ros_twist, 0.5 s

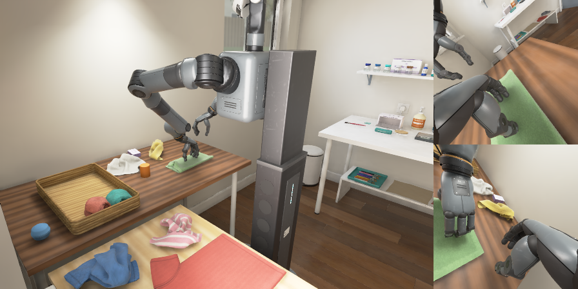R 515 -184 861, 0 1 -100, 85 53 0, 39, tips 17 19 124, 26 75 125, 6 75 125, -15 75 121. L 451 -29 775, 0 1 -100, -1 100 1, 55, tips 17 -10 124, 27 -82 125, 6 -83 125, -16 -83 121. Base. Camera -560 910 1378, 61 -70 -36, -75 -66 2

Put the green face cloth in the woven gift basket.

right_twist: {linear: {x: 0.000, y: 0.000, z: 0.000}, angular: {x: 0.00, y: 0.00, z: 0.00}}
right_gripper: {position: 0.039}
right_thumb: {thumb_x: 0.000, thumb_y: 0.000, thumb_z: 0.000}
right_index: {index_x: 0.000, index_y: 0.000, index_z: 0.000}
right_middle: {middle_x: 0.000, middle_y: 0.000, middle_z: 0.000}
right_ring: {ring_x: 0.000, ring_y: 0.000, ring_z: 0.000}
left_twist: {linear: {x: 0.001, y: 0.000, z: -0.008}, angular: {x: 0.00, y: 0.00, z: 0.00}}
left_gripper: {position: 0.055}
left_thumb: {thumb_x: 0.000, thumb_y: 0.000, thumb_z: 0.000}
left_index: {index_x: 0.000, index_y: 0.000, index_z: 0.000}
left_middle: {middle_x: 0.000, middle_y: 0.000, middle_z: 0.000}
left_ring: {ring_x: 0.000, ring_y: 0.000, ring_z: 0.000}
cmd_vel: {linear: {x: 0.000, y: 0.000}, angular: {z: 0.000}}
